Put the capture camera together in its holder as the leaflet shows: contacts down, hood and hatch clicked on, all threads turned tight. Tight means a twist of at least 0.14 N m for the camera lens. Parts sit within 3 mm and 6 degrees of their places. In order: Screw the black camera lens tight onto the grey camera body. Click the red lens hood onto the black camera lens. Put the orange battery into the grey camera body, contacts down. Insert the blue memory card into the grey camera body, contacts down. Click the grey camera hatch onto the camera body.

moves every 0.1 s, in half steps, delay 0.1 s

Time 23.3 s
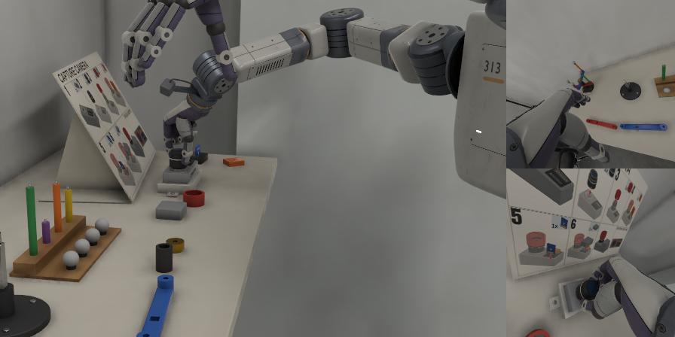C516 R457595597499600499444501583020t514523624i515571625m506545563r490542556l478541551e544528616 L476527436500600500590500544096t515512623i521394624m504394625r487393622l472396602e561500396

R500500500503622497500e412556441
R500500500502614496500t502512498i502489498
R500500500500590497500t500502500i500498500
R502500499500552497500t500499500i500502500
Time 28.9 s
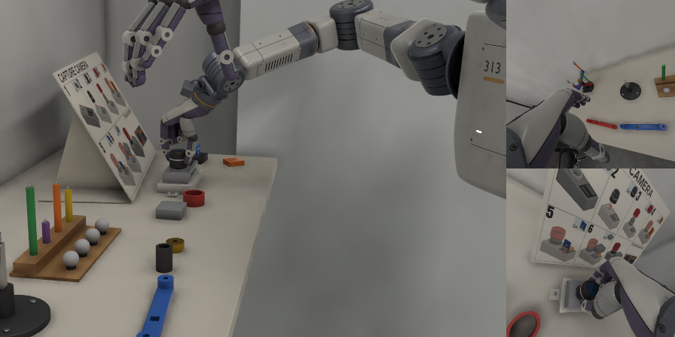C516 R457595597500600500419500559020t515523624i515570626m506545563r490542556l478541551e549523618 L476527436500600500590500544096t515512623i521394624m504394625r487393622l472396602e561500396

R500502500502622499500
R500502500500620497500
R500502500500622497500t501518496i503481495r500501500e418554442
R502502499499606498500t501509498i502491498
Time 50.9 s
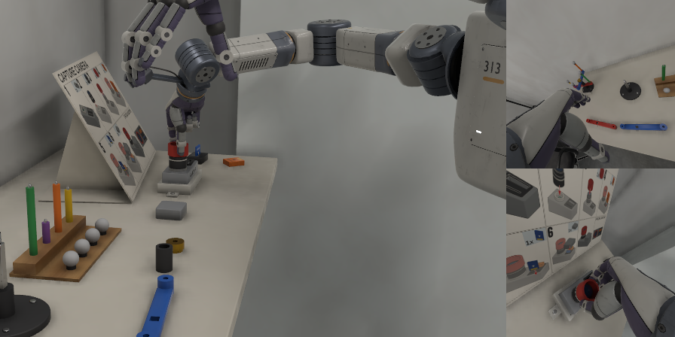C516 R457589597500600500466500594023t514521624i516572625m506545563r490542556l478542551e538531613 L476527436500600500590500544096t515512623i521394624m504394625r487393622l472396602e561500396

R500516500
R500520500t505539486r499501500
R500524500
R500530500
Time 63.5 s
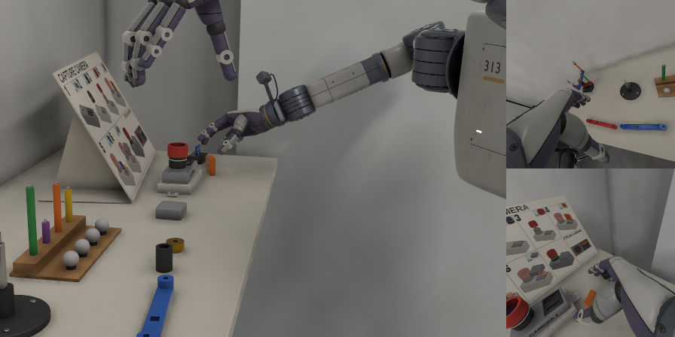C516 R475595630434566464446492584076t515503625i524593627m506595625r490540566l479539559e594531623 L476527436500600500590500544096t515512623i521394624m504394625r487393622l472396602e561500396

R492492499541438483500t500516500i500490499m500488500
R493492498541438483500t500514500i500490500m500488500
R493494495542438482500t500510500i500489500m500488500e448452495
R493494495541438483500t500508500i500488500m500488500
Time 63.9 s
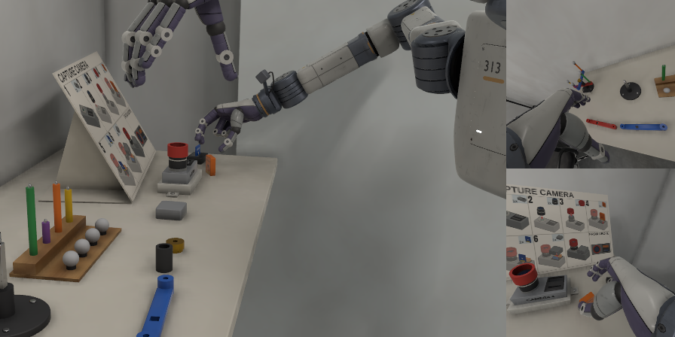C516 R474594630462584463413481546045t515520624i524582625m506579625r490540566l479539559e582516623 L476527436500600500590500544096t515512623i521394624m504394625r487393622l472396602e561500396

R493494495541438483500t500501500i500488500m500493500
R493494495541438483500t500502500i500493500m500495500
R492494494541436483500t500502500i500495500m500497500
R492494494539438484500t500502499i500499499
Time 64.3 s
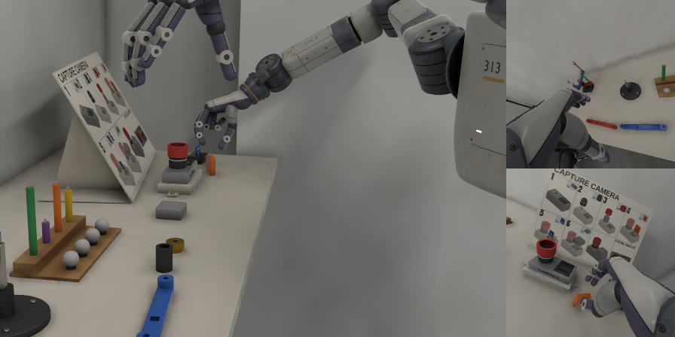C516 R474593629486596477401486501030t515524625i524570626m506569625r490540566l479539559e572511621 L476527436500600500590500544096t515512623i521394624m504394625r487393622l472396602e561500396

R495498494535448485500t500508498i500496499m500496499r500500499l500500499
R496502495529458488500t500502500i500498500m500498500r500499500l500500501
R499504496518472493500t500506499i500496500m500497499r500500499l500500499
R499502498510484496500t500497501i500500501m500501500r500500501l500500501
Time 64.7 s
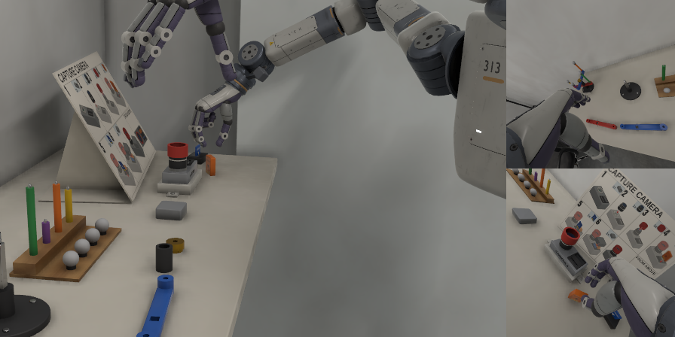C516 R474593629499600495405497469022t515530623i524567625m506566625r490540565l479539559e566509620 L476527436500600500590500544096t515512623i521394624m504394625r487393622l472396602e561500396

R500502500504494499500
hold
hold
hold
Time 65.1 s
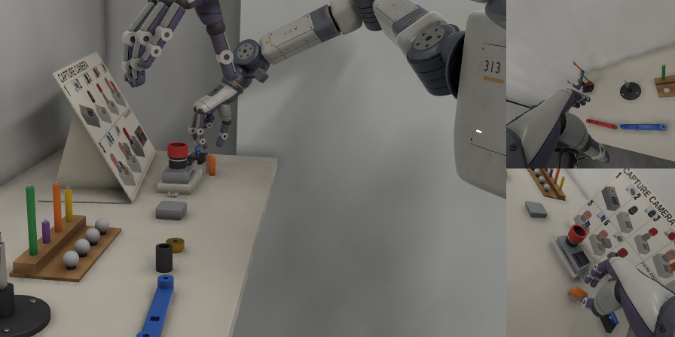C516 R474593629501600500408501462025t515527624i524567626m506566625r490540566l479539560e564509620 L476527436500600500590500544096t515512623i521394624m504394625r487393622l472396602e561500396

hold
R499506498
R499516498
R499528498
R500538500t500505500i500494499m500496500
R500534500
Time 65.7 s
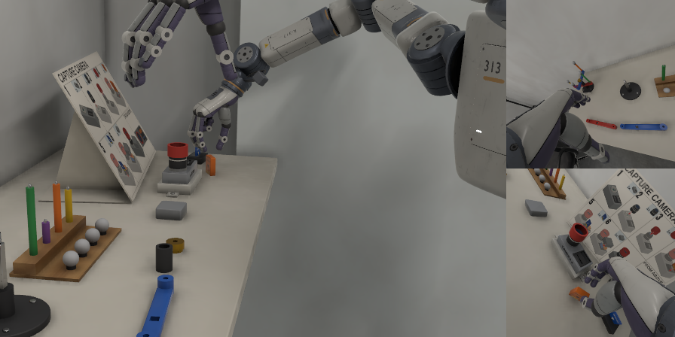C516 R473596629501600500408501462025t515527624i524567626m506566625r490540566l479539560e563511620 L476527436500600500590500544096t515512623i521394624m504394625r487393622l472396602e561500396

R500526500t500505500i500494500m500496500
R500514503t500504500i500496500m500496500
Rt500504500i500496500m500496500
R500502500t500504500i500495500m500496500
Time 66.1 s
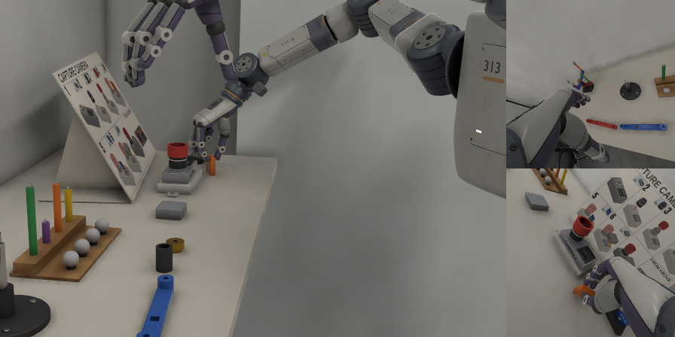C516 R473602629501600500408501462013t515533624i524560625m506561625r490540566l479539560e562513620 L476527436500600500590500544096t515512623i521394624m504394625r487393622l472396602e561500396

Rt500499500i500499500m500495500
R500502497500502500500t500505498i499498499m500498499
Rt501517494i498493497m499494497r500500498l500500498
R500500500t503527489i498489496m499491495r500500497l501500497
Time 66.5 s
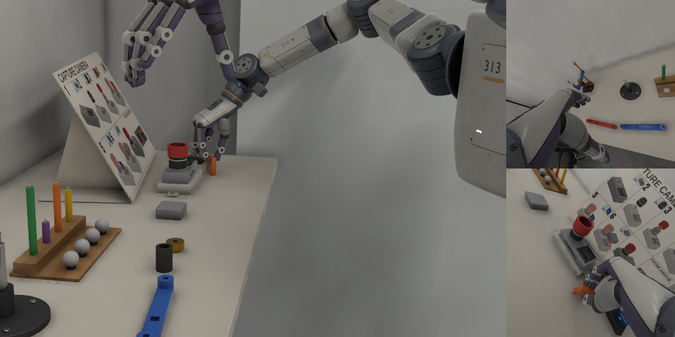C516 R473602629500600500407500462011t515532625i524558625m506558625r490540566l479539560e562513620 L476527436500600500590500544096t515512623i521394624m504394625r487393622l472396602e561500396

Rt503528488i498487495m499489494
R500496503m500488494r500500497l501501497
R500490500t503526489i498486494r500500497
R500476500l500500498e511494501
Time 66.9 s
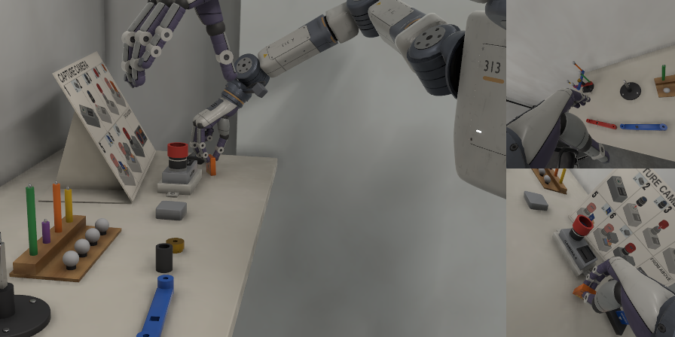C516 R473602629501600500407500463007t515536624i524558625m506558625r490540563l479539557e562513620 L476527436500600500590500544096t515512623i521394624m504394625r487393622l472396602e561500396

R499458498r500500497l500500498
R492444494500506500500
R481440482500514500500m498488494r500500497l500501498
R467444465500528500500
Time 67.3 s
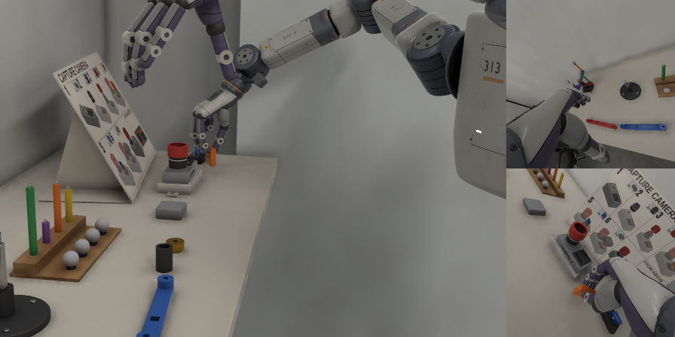C516 R473595628500600500407500464007t515536624i525557625m507558625r491540559l479540554e564510620 L476527436500600500590500544096t515512623i521394624m504394625r487393622l472396602e561500396

R450456451500540500500
R443470444500546500500t504526489r499501499l500501498e448430458
R443484444500546500500e433432447
R450492448500540500500e426436439
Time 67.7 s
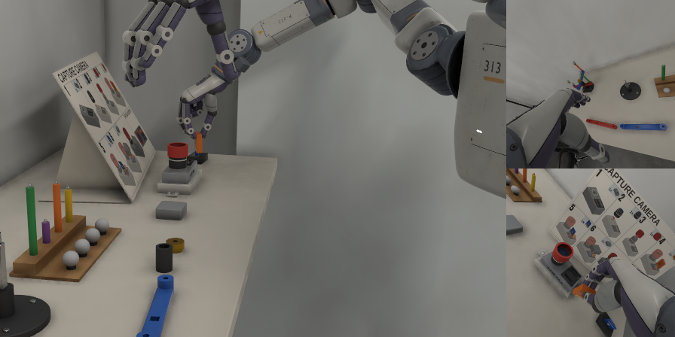C516 R463585619501600500401501490007t515536624i525557625m506558625r490541557l478541552e555495612 L476527436500600500590500544096t515512623i521394624m504394625r487393622l472396602e561500396

R460502457498532501500r500501499e424444434
R471510470498524501500e431456438
R485514486e455478460
R495510497500506500500r500502499e477494483
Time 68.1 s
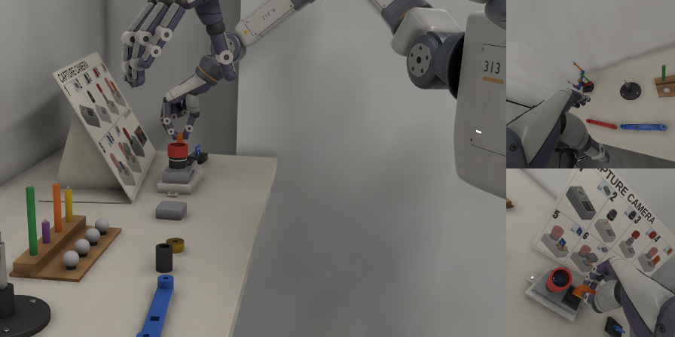C516 R456586612500600500400500509007t515536624i525557625m506558625r490541557l478542551e544487602 L476527436500600500590500544096t515512623i521394624m504394625r487393622l472396602e561500396

R501506502e495500497
Re499500498
hold
R500500500
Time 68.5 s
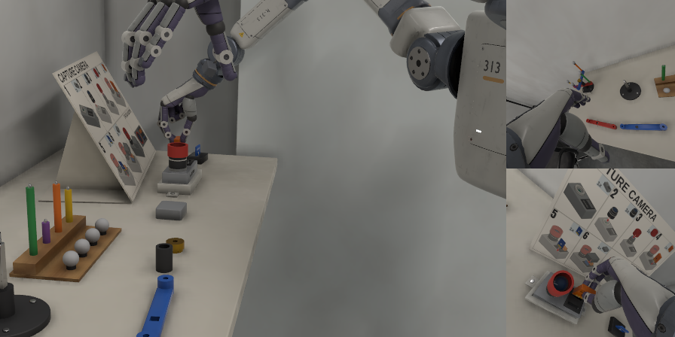C516 R456587611500600500401500511007t515536624i525557625m506558625r490543556l478542551e541486600 L476527436500600500590500544096t515512623i521394624m504394625r487393622l472396602e561500396

hold
hold
hold
hold
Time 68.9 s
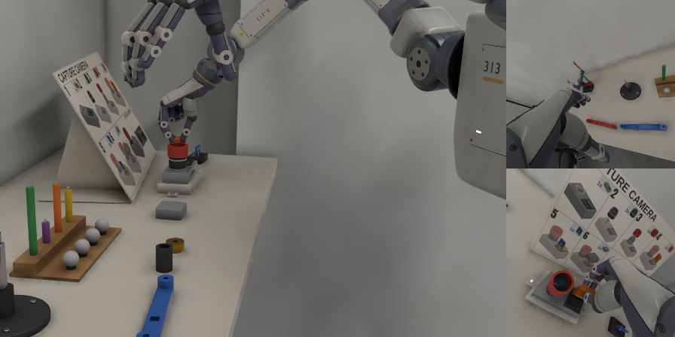C516 R455587611500600500401500511007t515536624i525557625m506558625r490543556l478542551e541486600 L476527436500600500590500544096t515512623i521394624m504394625r487393622l472396602e561500396

hold
R500502500
R501504502501502502500
R501506502501504504500
R504508502502506506500
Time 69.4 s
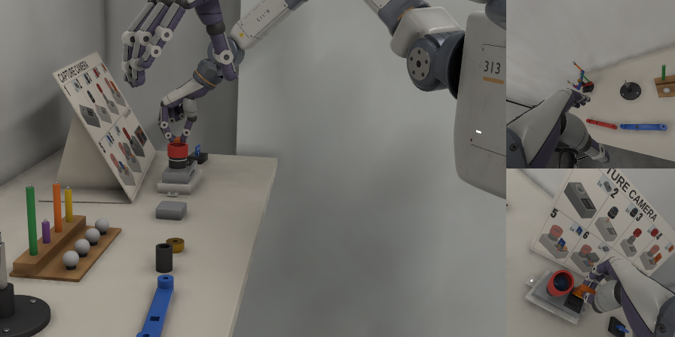C516 R456587611500600500401500512007t515536624i525557625m506558625r490543556l478542551e541486600 L476527436500600500590500544096t515512623i521394624m504394625r487393622l472396602e561500396

R503510500502506506500
R501510502
R500512500501502502500
R500512500
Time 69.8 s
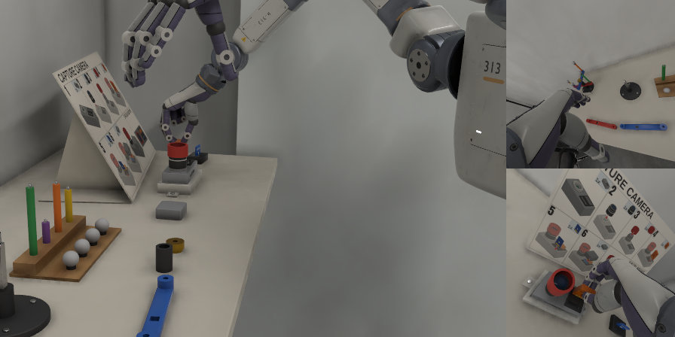C516 R456589612497600501401496515007t515536624i525557625m506558625r490543556l478542551e539485598 L476527436500600500590500544096t515512623i521394624m504394625r487393622l472396602e561500396

R502514499
R500512500
R500514500
R500514500
